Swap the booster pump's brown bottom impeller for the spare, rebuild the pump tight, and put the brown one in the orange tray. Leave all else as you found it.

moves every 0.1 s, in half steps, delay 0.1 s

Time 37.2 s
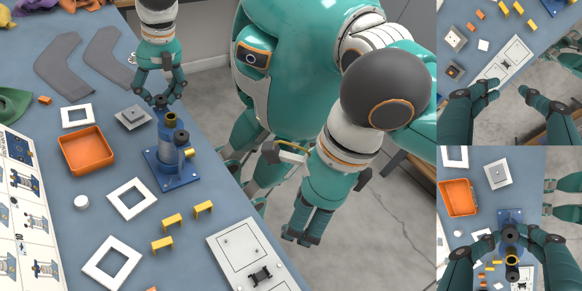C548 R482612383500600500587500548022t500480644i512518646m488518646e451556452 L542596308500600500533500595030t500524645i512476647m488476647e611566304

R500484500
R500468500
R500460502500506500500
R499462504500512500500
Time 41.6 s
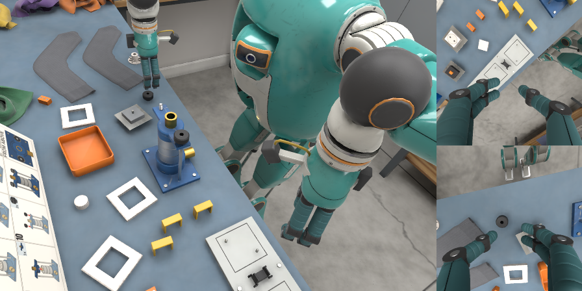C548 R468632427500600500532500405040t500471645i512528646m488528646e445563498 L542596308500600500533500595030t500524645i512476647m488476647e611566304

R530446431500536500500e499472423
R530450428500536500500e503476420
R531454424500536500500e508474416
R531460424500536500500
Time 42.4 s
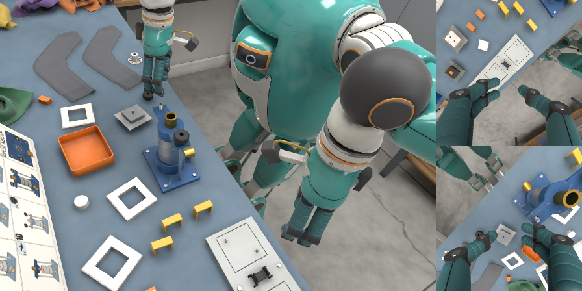C548 R481611395500600501477501403040t500471646i512528646m488528646e448551462 L542596308500600500533500595030t500524645i512476647m488476647e611566304

R534468418498536500500
R534470418498536502500e545474427
R533474420500536502500e550476428
R533482424500536500500e550484434
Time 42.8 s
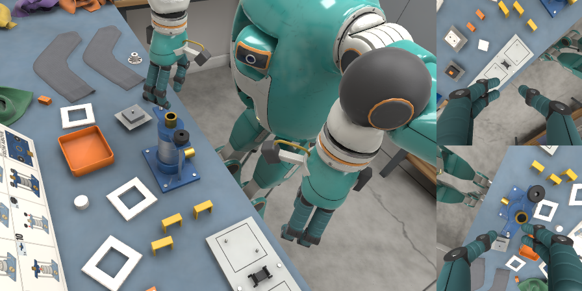C548 R488604377500600500451500413040t500471646i512528646m488528646e457547445 L542596308500600500533500595030t500524645i512476647m488476647e611566304

R527496435498536500500
R521506448498534502500
R513514467498530502500
R506520483500522500500
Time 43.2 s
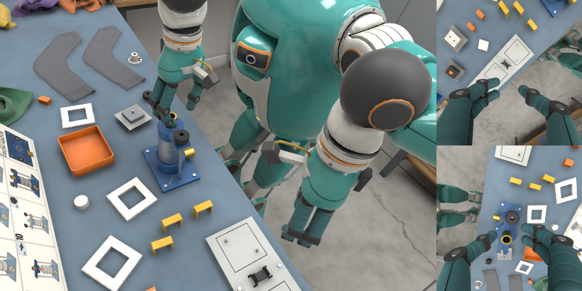C548 R494602363500600500429500429040t500471646i512528646m488528646e467545432 L542596308500600500533500595030t500524645i512476647m488476647e611566304

R503516492500512500500
R500510498
R500504500498500500500
hold
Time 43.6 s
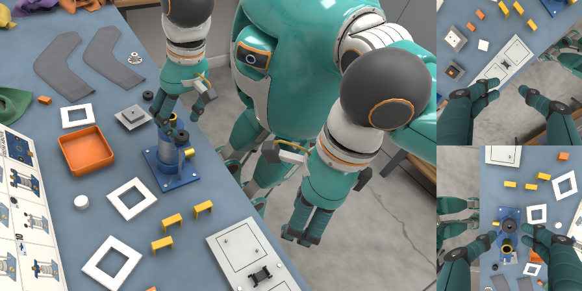C548 R495606360500600500422500437040t500471646i512528646m488528646e468547430 L542596308500600500533500595030t500524645i512476647m488476647e611566304

hold
R500502500
R500514500
R500528500
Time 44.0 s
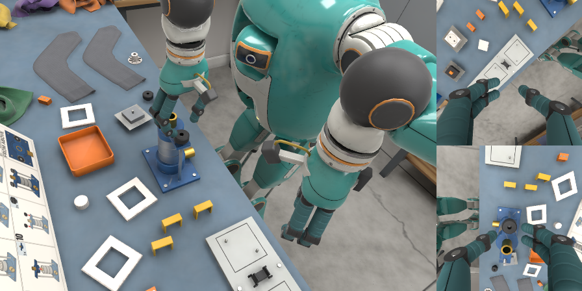C548 R495606360500600500422500437040t500471646i512528646m488528646e468547430 L542596308500600500533500595030t500524645i512476647m488476647e611566304

R502536500
R500536500t500505500i500496500m500497500
R500524500i500489500m500490500
R502510502t500505500i500490500
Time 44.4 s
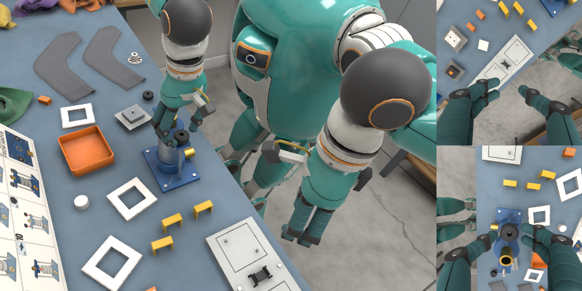C548 R495614360500600500422500437037t500473646i512527646m488527646e467551429 L542596308500600500533500595030t500524645i512476647m488476647e611566304

Rt500505500i500495500m500496500
R500502500t500505500i500500499m500501500
Rt500506498i500495498m500496499
R500500500t500518493i500484495m500485495
R500500500500494500500t500529485i500475490m500475490
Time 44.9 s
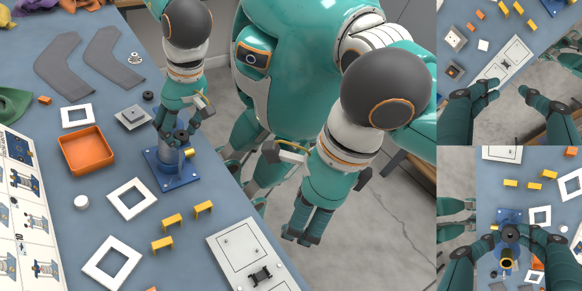C548 R496614360500600500422500437025t500479645i512521646m488521646e467552429 L542596308500600500533500595030t500524645i512476647m488476647e611566304

R500500500500456500500t500531483i500473489m500473489
R500498500500418500500t500532483i500473489e500504500
R500498500500400500500
R500498500500396500500t500531483
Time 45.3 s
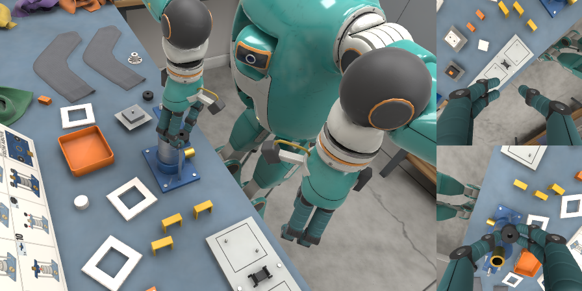C548 R495614360500600500454500411022t500480645i512519646m488518646e467552429 L542596308500600500533500595030t500524645i512476647m488476647e611566304

R500498500500396498500t500531484e501506496
R500498500502396500500
R500498500500398500500t500530484i500474489m500476490
R500498500500396500500
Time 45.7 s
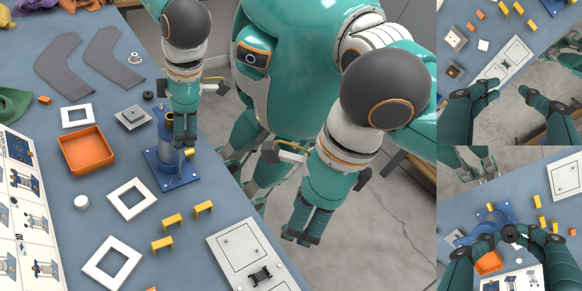C548 R495614360500600500529500404022t500480645i512519646m488518646e466554429 L542596308500600500533500595030t500524645i512476647m488476647e611566304

R500498500500396500500t500529485i500475489m500477490e500506498
R500498500502396500500
R500498500502396500500
R502498500500396500500e500504500
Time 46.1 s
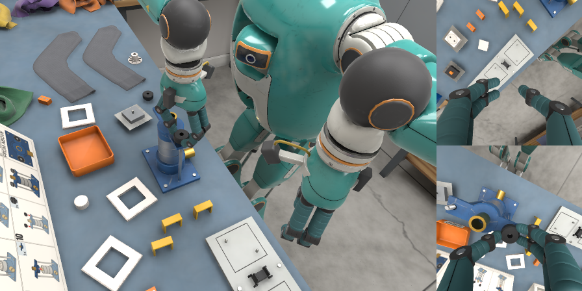C548 R495614360500600500588500453022t500480645i512519646m488519646e466556429 L542596308500600500533500595030t500524645i512476647m488476647e611566304

R502498500500396500500
R500498500500396500500
R500498500500398500500e500502500
R502498500500398500500
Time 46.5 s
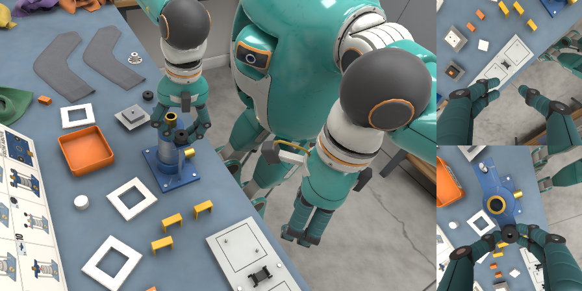C548 R495614360500600500596500529022t500480645i512519646m488518646e466558429 L542596308500600500533500595030t500524645i512476647m488476647e611566304

R502498500500396500500
R500498502500396500500
R500498502500396500500e498500502
R500498502500396500500t500523490i500481493m500482493
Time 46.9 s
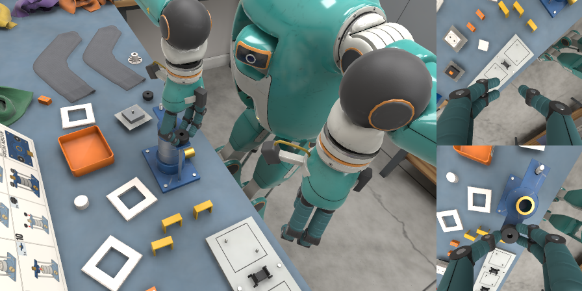C548 R495614360500600500548500588022t500480645i512519646m488518646e466560429 L542596308500600500533500595030t500524645i512476647m488476647e611566304

R500498502500398500500t500508497i500493498m500494498
R500498502498412500500t500499500i500501500m500501500
R500500500498486500500t500498500i500502500m500502500e500496502
R498500500500566500500t500498500i500503500m500503500
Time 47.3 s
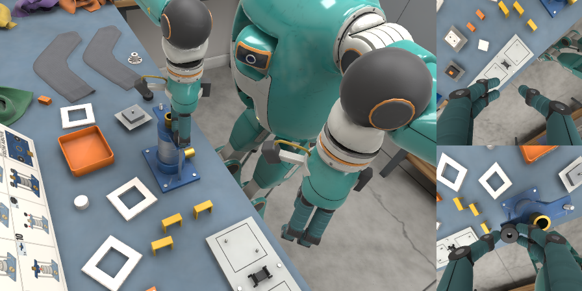C548 R495614360500600500485500599025t500477645i512520646m488520646e466561429 L542596308500600500533500595030t500524645i512476647m488476647e611566304

R498500500500602500500t500498500i500503500m500503500
R500502500500610500500i500503500
R500500500500610500500i500502500e500490500
R500500502500610500500i500502500m500501500
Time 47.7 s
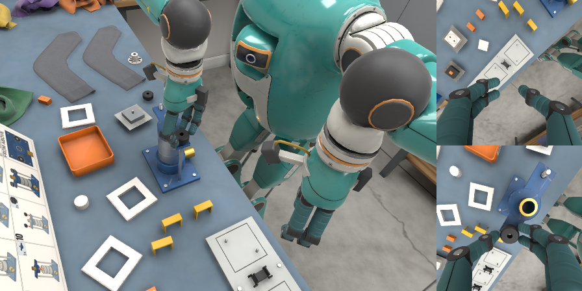C548 R495614360500600500557500582031t500475645i512523646m488523646e466560429 L542596308500600500533500595030t500524645i512476647m488476647e611566304

R500498502500612500500t500499500m500502500
R500500500500612500500
R500500500500612500500i500501500e502490500
R500500502502610500500
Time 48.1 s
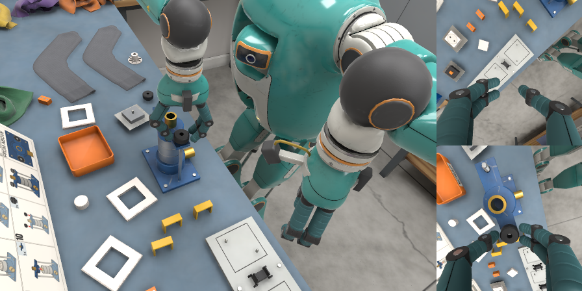C548 R495614360500600500599500513033t500475645i512524647m488525646e466558429 L542596308500600500533500595030t500524645i512476647m488476647e611566304

R500498502500610500500
R500502500500610500500
R500500500500610500500e500488500
R502500500500610500500
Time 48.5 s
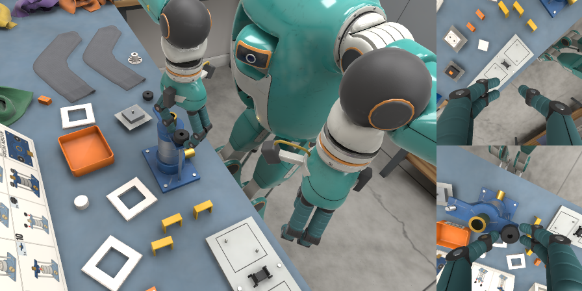C548 R495614360500600500576500435034t500474645i512525647m488525646e466557429 L542596308500600500533500595030t500524645i512476647m488476647e611566304

R500500500500612500500
R500498500500610500500e502488500
R500500500500610500500
R502500500500610500500
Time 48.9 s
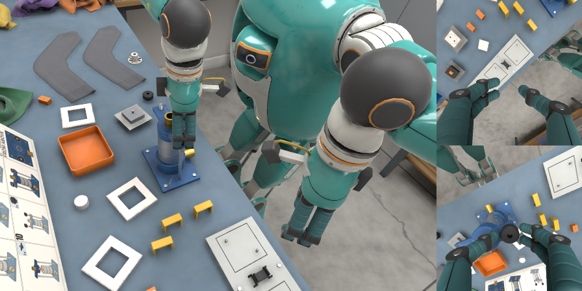C548 R495614360500600500503500400034t500474645i512525647m488525646e466554429 L542596308500600500533500595030t500524645i512476647m488476647e611566304

R502500500500612500500e504486499
R500500500500610500500
R500500500500610500500
R500500500500610500500
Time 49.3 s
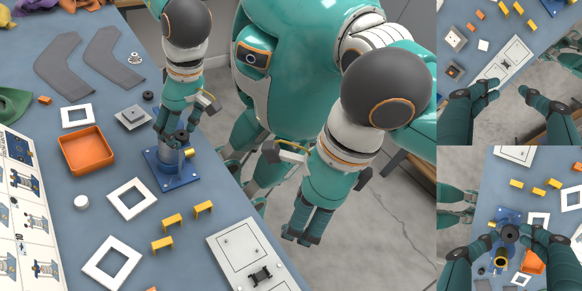C548 R495614360500600500428500430034t500474645i512525647m488525646e467552430 L542596308500600500533500595030t500524645i512476647m488476647e611566304

R500500500500612500500e504486499
R500500500500612500500
R500500498500610500500
R500500498500610500500t500504500i500496500m500496500e506482499
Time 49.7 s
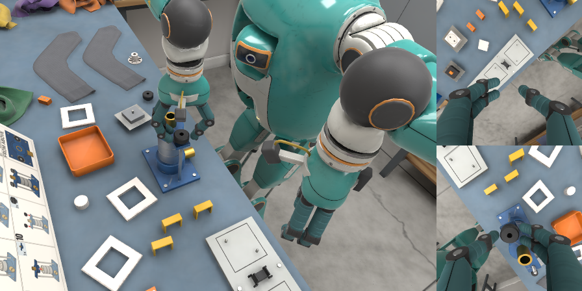C548 R495614360500600500400500507034t500474645i512525647m488525646e467549430 L542596308500600500533500595030t500524645i512476647m488476647e611566304

R500500500500612500500i500495500
R500498500500604500500t500505500m500496500
R500500500502564500500t500499500i500495500m500496500
Rt500506498i500496499m500497499
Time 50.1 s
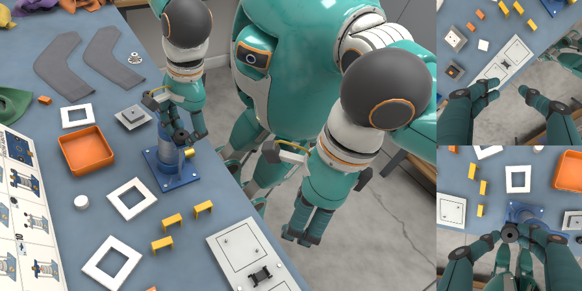C548 R496614360500600500433500574027t500477646i512521647m488521646e469546429 L542596308500600500533500595030t500524645i512476647m488476647e611566304

R500502500500504500500t500519492i500487495m500487495
Rt500531485i500479491m500479491
R500500502t500533483i500476489m500476490
R500500502500492500500i500475489
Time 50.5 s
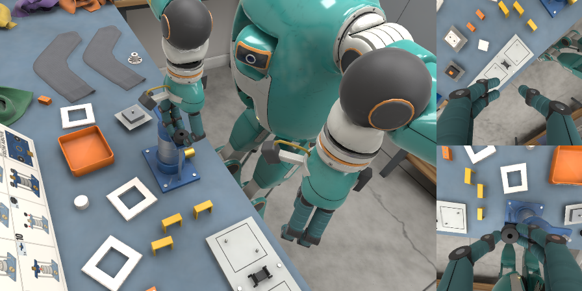C548 R496614360500600500436500577022t500480644i512519646m488519645e469546429 L542596308500600500533500595030t500524645i512476647m488476647e611566304

R500498502500452500500e500500500
R500498502500412500500
R500498502500392500500
R500498502500388500500
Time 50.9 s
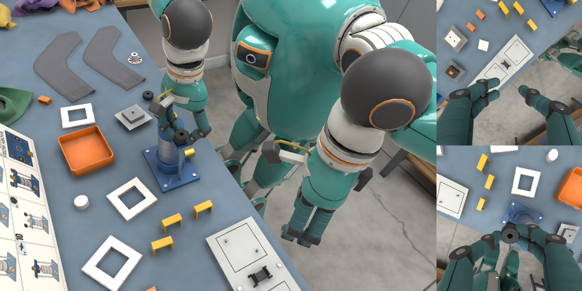C548 R496614360500600500410500543022t500480644i512519646m488519645e469547429 L542596308500600500533500595030t500524645i512476647m488476647e611566304

R500498502500388500500e496512499
R500498502500388500500
R498498502500388498500
R498498502500390498500e496510501
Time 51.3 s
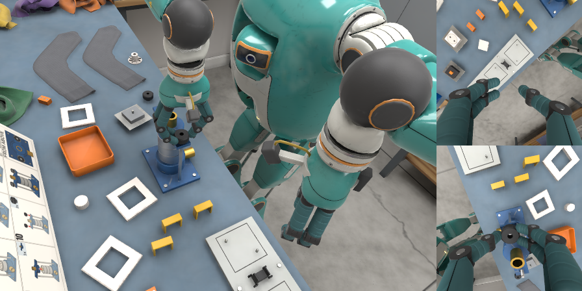C548 R496614360500600500408500461022t500480644i512519646m488519645e467550429 L542596308500600500533500595030t500524645i512476647m488476647e611566304

R498498502500390500500
R498498500500390500500
R498498500500388500500e498510500
R498498500500390498500
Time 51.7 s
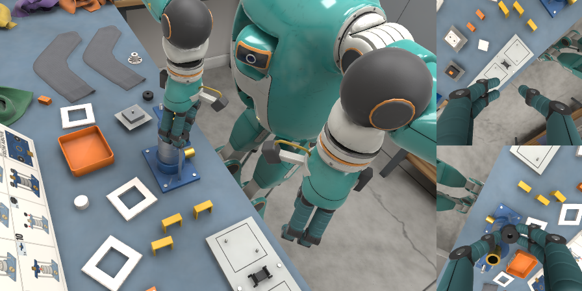C548 R495614360500600500467500406022t500480644i512519646m488519645e467553429 L542596308500600500533500595030t500524645i512476647m488476647e611566304

R498498500500388498500
R500498500500390500500e500506500
R500498498500390500500
R500498498500390500500
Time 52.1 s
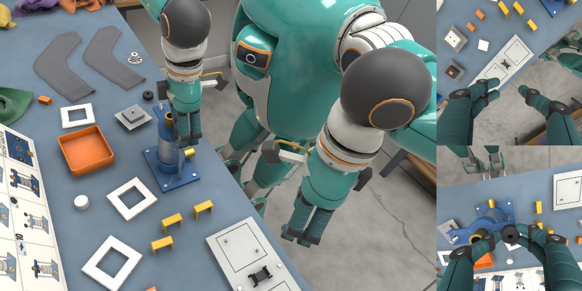C548 R495614360500600500547500412022t500480644i512519646m488519645e466555429 L542596308500600500533500595030t500524645i512476647m488476647e611566304

R500498498500388500500e501506496
R500498498500388500500
R500498498500388500500
R502498498500390500500e502502498
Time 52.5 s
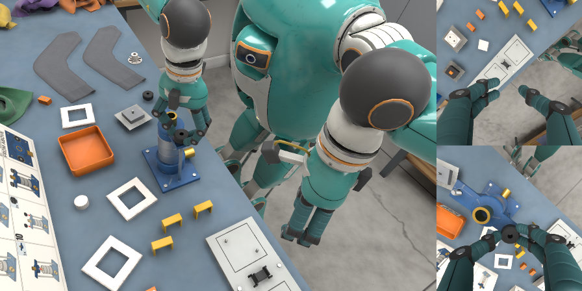C548 R495614360500600500597500477022t500480644i512519646m488519645e466557429 L542596308500600500533500595030t500524645i512476647m488476647e611566304

R502498498500390500500
R502498500500388500500
R502498500500388500500
R502498500500390500500e500500498
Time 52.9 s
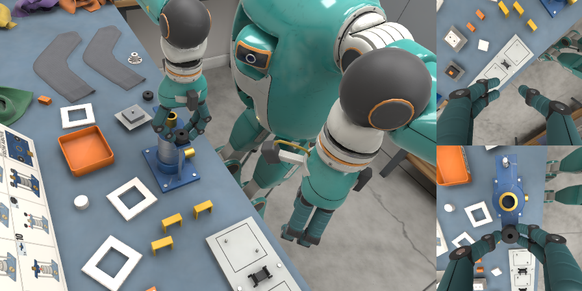C548 R495614360500600500582500557022t500480644i512519646m488519645e466559429 L542596308500600500533500595030t500524645i512476647m488476647e611566304

R502498500500390500500
R502498500500390500500t500524489i500481493m500482493
R502498500500388500500t500509497i500493498m500494498
R502498502500404500500t500499500i500501500m500501500e500498500
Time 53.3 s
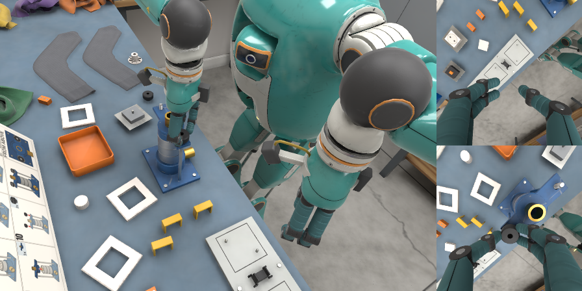C548 R495614360500600500514500599022t500480644i512519646m488519646e466560429 L542596308500600500533500595030t500524645i512476647m488476647e611566304

R502498502500482500500t500498500i500502500m500502500
R500500500500564500500t500498500i500503500m500503500
R500500500500602500500
R498500500500610502500e502492498
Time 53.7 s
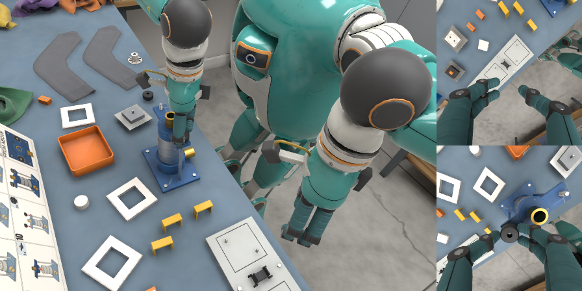C548 R495614360500600500518500598028t500477645i512522646m488522646e466560429 L542596308500600500533500595030t500524645i512476647m488476647e611566304

R498500502500612502500
R500500502500612500500
R500502500500610498500e500494500
R500500500500610500500
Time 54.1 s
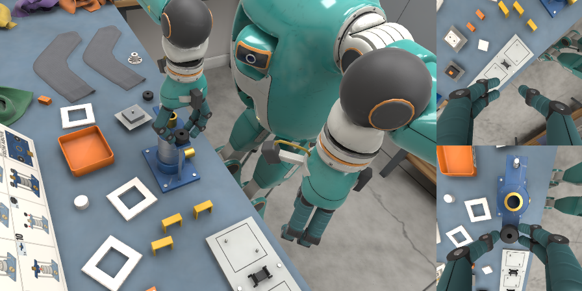C548 R495614360500600500585500552030t500476645i512522646m488522646e466559429 L542596308500600500533500595030t500524645i512476647m488476647e611566304

R500498502500612500500
R500500502500610500500
R500500500500610500500e502490500
R500500500500610500500t500500499
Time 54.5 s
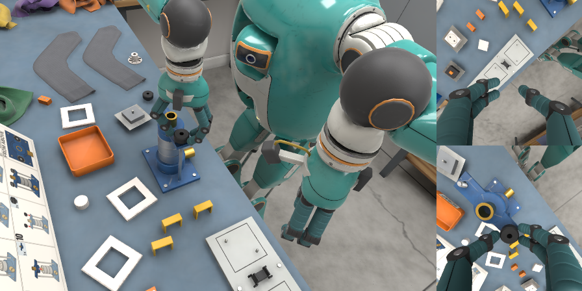C548 R495614360500600500596500472030t500476645i512522646m488522646e466558429 L542596308500600500533500595030t500524645i512476647m488476647e611566304

R500498500500612500500
R500502502500612500500e500490500
R500500500500612500500
R500500500500610500500i500501500
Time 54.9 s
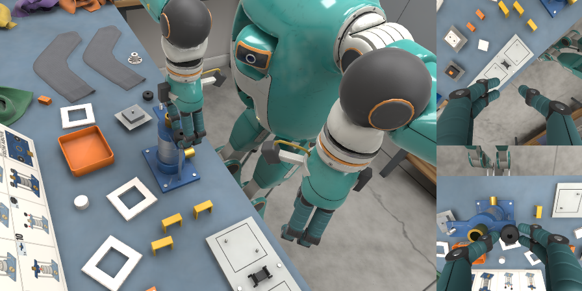C548 R495614360500600500543500410030t500476644i512522646m488522646e466555429 L542596308500600500533500595030t500524645i512476647m488476647e611566304

R502500500500610500500t500499501i500502500m500501500
R502500500500612500500e502486500
R502500500500612500500t500499501m500502501
R500498500500610500500t500499501
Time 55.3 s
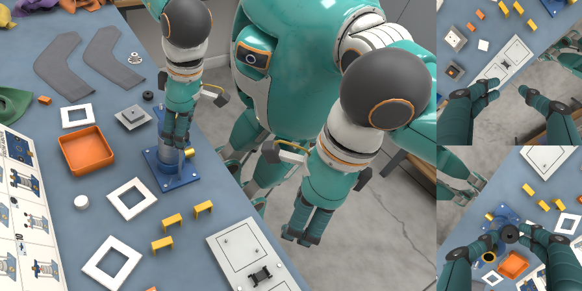C548 R495614360500600500462500408032t500475645i512524646m488523646e466553429 L542596308500600500533500595030t500524645i512476647m488476647e611566304

R500500500500610500500i500501500e504486501
R500500500500610500500m500501500
R500500500500610500500
R500502500500610500500
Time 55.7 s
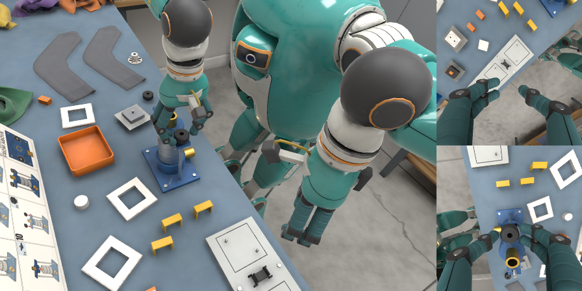C548 R496614360500600500406500466034t500474646i512525646m488525647e467550430 L542596308500600500533500595030t500524645i512476647m488476647e611566304

R500500498500612500500e506482499
R500500498500610500500t500505500i500496500m500496500
R500498500500610500500m500495500
R500500500500602500500t500506500i500496500
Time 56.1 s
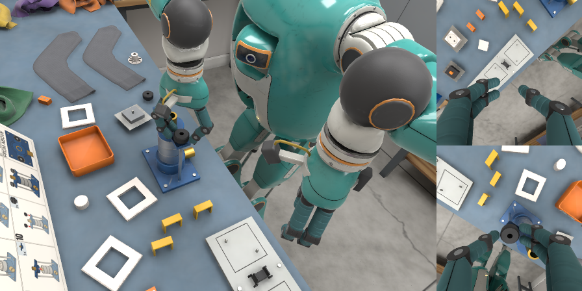C548 R496614360500600500411500546031t500476646i512524646m488524646e468548429 L542596308500600500533500595030t500524645i512476647m488476647e611566304

R498500500502566500500t500501500i500496500m500495500e506486499
Rt500502499i500499500m500499500
Rt500515494i500491497m500491497
Rt500527487i500482493m500482492
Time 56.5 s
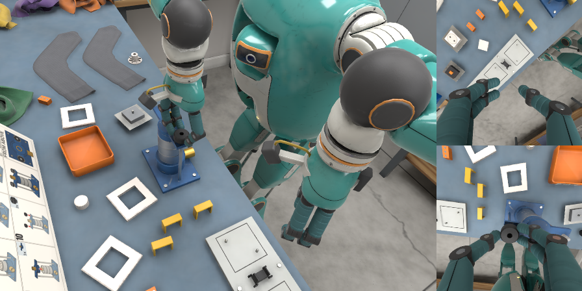C548 R496614360500600500436500577026t500477646i512521647m488520647e469545429 L542596308500600500533500595030t500524645i512476647m488476647e611566304

R500500500500492500500t500529486i500481492m500480491
R500498502500454500500t500527487i500481493
R498498502498412500500t500529485i500478491m500479491
R498498502498392500500t500532483i500476490m500477490
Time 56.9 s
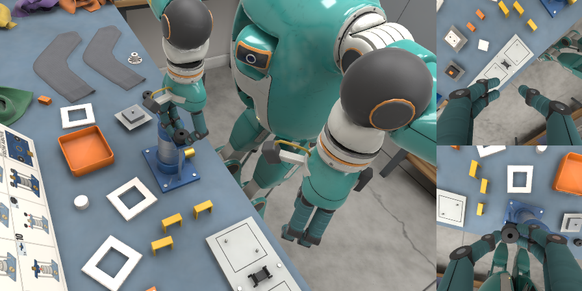C548 R496614360500600500420500560022t500480645i512520646m488518645e469546429 L542596308500600500533500595030t500524645i512476647m488476647e611566304

R498498502500390500500e496510501
R500498500500390500500
R500498500500388500500
R498498500500388500500e496512501
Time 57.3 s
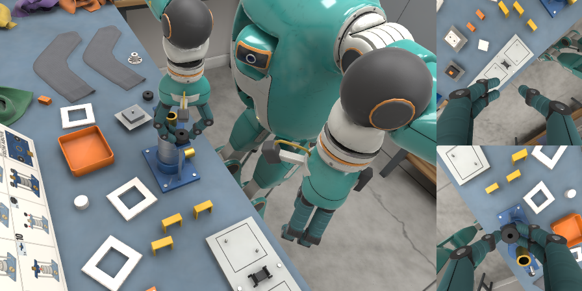C548 R496614360500600500402500481022t500480645i512519646m488518645e468550429 L542596308500600500533500595030t500524645i512476647m488476647e611566304

R498498500500390500500
R498498500500390500500
R500498500500388498500e498508500
R500498500500388498500
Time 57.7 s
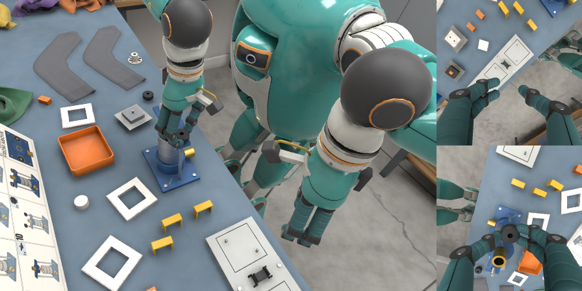C548 R495614360500600500448500415022t500480645i512519646m488518645e467553429 L542596308500600500533500595030t500524645i512476647m488476647e611566304

R500498500500388500500
R500498500500390500500
R500498500500390500500e500504498
R500498498500388500500
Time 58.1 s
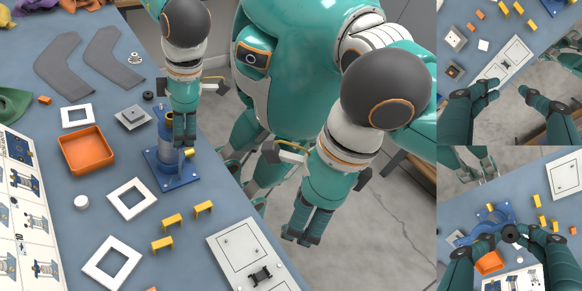C548 R495614360500600500528500404022t500480645i512519646m488518645e466555430 L542596308500600500533500595030t500524645i512476647m488476647e611566304

R500498500500388500500
R500498500500390500500
R502498500502390500500e503502496
R502498500502388500500
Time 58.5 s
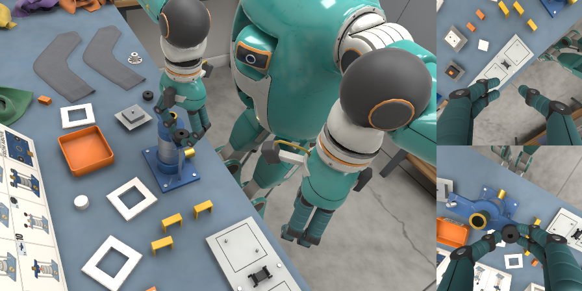C548 R495614360500600500590500457022t500480645i512519646m488518645e466557429 L542596308500600500533500595030t500524645i512476647m488476647e611566304

R502498500500388500500
R502498500500388500500e502502500
R502498500500390500500
R502498500500390500500
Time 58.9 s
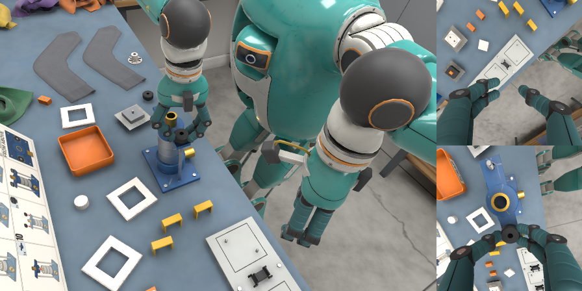C548 R495614360500600500592500538022t500480645i512519646m488518645e466558429 L542596308500600500533500595030t500524645i512476647m488476647e611566304

R502498502500390500500
R502498502500388500500e500500500
R500498502500388500500t500525488i500481492m500482493
R500498502500390500500t500509497i500493498m500494498
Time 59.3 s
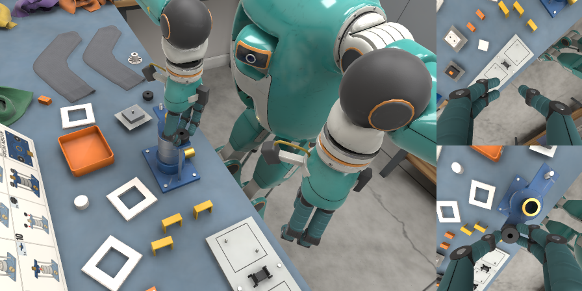C548 R495614360500600500534500594022t500480645i512519646m488518645e466559429 L542596308500600500533500595030t500524645i512476647m488476647e611566304

R500498502500404500500t500499500i500501500m500501500
R500498502500482500500t500498500i500502500m500502500
R498498500500566500500t500497500i500503500m500503500e500490500
R498498500500604502500i500503500
